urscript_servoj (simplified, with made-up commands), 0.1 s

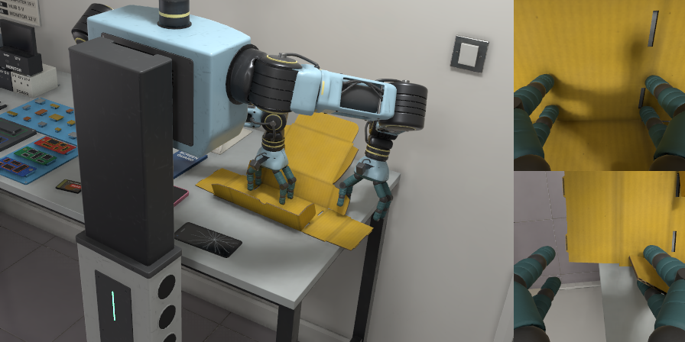R joints 76 48 -110 79 -83 74 121, 423 -300 47, -32 0 -95, 1 100 0, 86, tips 19 -51 131, 19 51 131, -19 50 131, -19 -51 131. L joints 35 2 -68 77 -147 90 150, 390 -44 16, 0 0 -100, 4 100 0, 89, tips 19 53 131, 19 -53 131, -19 -53 131, -19 53 131. Torso joints 791. Base. Camera -972 -872 986, 73 47 -50, 56 -83 5
right: servoj([1.3201, 0.8350, -1.9258, 1.3789, -1.4571, 1.2852, 2.1034])
right: rq_move(58)
right: set_thumb([0.019, -0.051, 0.131])
right: set_index([0.019, 0.051, 0.131])
right: set_middle([-0.019, 0.050, 0.131])
right: set_ring([-0.019, -0.051, 0.131])
left: servoj([0.6145, 0.0412, -1.1806, 1.3403, -2.5625, 1.5629, 2.6265])
left: rq_move(51)
left: set_thumb([0.019, 0.053, 0.131])
left: set_index([0.019, -0.053, 0.131])
left: set_middle([-0.019, -0.053, 0.131])
left: set_ring([-0.019, 0.053, 0.131])
set_torso([0.791])
set_base([0.000, 0.000, 0.0000])

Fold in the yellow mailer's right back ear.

right: servoj([1.3402, 0.8864, -1.9391, 1.5720, -1.4966, 1.2837, 2.2470])
right: rq_move(57)
right: set_index([0.019, 0.052, 0.131])
right: set_middle([-0.019, 0.051, 0.131])
left: servoj([0.6104, 0.0359, -1.1886, 1.3156, -2.5707, 1.5468, 2.6250])
left: rq_move(43)
left: set_index([0.019, -0.056, 0.130])
set_base([0.000, 0.000, 0.0003])
